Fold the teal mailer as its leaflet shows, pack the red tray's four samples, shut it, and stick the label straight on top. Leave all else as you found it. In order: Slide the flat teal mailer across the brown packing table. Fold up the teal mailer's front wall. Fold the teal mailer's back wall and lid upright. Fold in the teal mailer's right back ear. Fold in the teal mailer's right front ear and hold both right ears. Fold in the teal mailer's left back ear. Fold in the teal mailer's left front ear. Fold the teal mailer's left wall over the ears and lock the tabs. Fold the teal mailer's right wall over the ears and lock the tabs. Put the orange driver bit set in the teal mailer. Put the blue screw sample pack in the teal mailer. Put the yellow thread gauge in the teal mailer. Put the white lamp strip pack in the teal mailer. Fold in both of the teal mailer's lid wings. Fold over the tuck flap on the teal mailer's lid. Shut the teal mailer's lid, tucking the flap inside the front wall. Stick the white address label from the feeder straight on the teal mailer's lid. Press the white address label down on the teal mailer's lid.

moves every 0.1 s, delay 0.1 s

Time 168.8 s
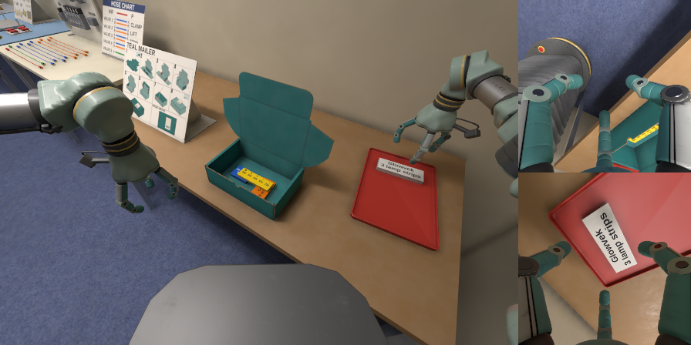C547 R624610377500600500400500498099t500443647i550529647m450529646e610552307 L438602327500600499450501586066t500541646i536479647m465480647e377534291 E499547

R498498497
hold
hold
R497521499t500498500i502501500m498501500
R495541499
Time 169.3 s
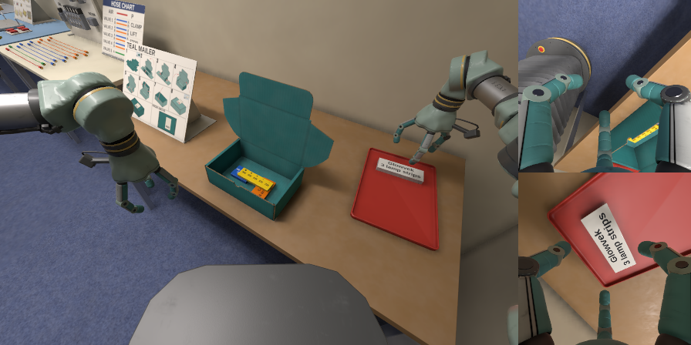C547 R624610376500600500400500498099t500443647i550529647m450529646e611552306 L438602327500600499450501586066t500541646i536479647m465480647e377534291 E499547

R495551499t500499500
R496543499
R498532498
R498524498
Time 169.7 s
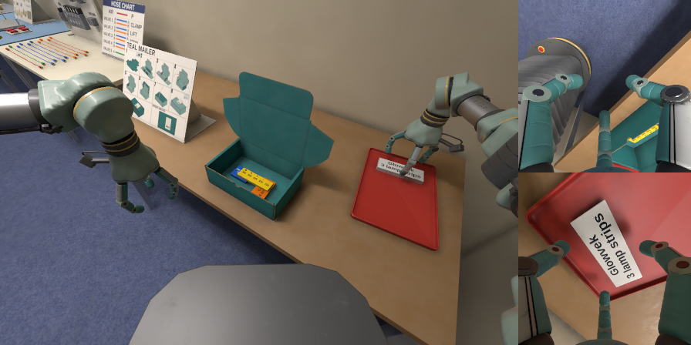C547 R623625377500600500400500498102t500441647i551530647m449530647e609561307 L438602327500600499450501586066t500541646i536479647m465480647e377534291 E499547

R499515497
R499507498
hold
Rt500501500i499500500m501500500
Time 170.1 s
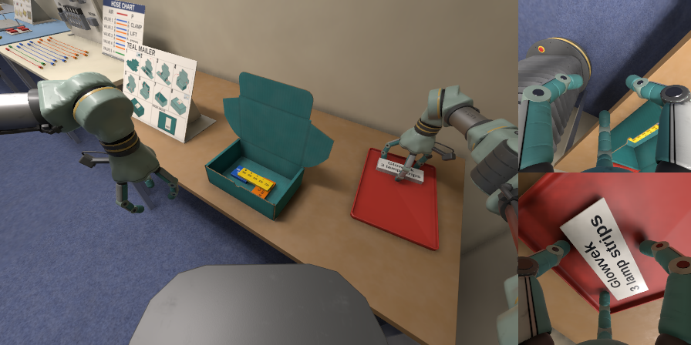C547 R623630377500600500400500498102t500441647i551529646m448530646e608563308 L438602327500600499450501586066t500541646i536479647m465480647e378534292 E499547

Rt500505500i494497500m506497500
Rt500509500i490494500m510494500
hold
Rt500506500i490495501m509495501
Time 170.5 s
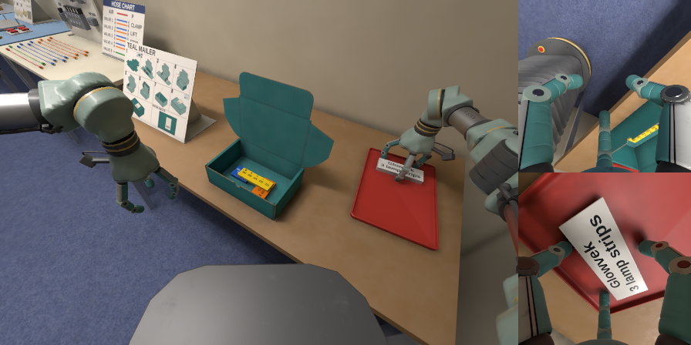C547 R623630377500600500400500498096t500445647i549528646m451528646e608563308 L438602328500600499450501586066t500541646i536479647m465480647e378534292 E499547

Rt500505500i492496500m508496500
Rt500505500i492496500
Rt500498500i500501500m500501500
Rt500501500i499500500m501500500
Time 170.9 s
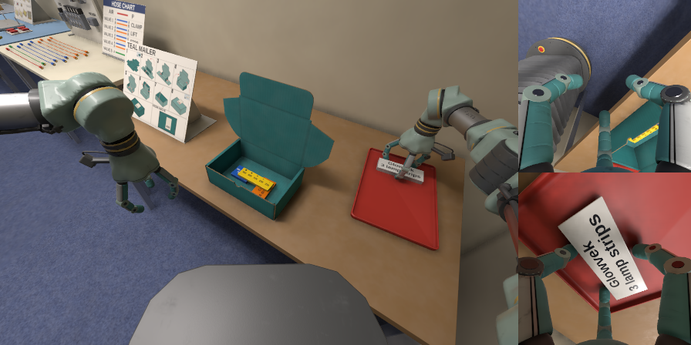C547 R623630377500600500400500498079t500453647i541524646m459524646e608563308 L438602328500600499450501586066t500541646i536479647m465480647e378534292 E499547

Rt500499500i500500501m499500501
Rt500504500i498498501m502499501
Ri495497500m505497500
Rt500507499i490494499m509494499
Rt500507499i489494499m511494499
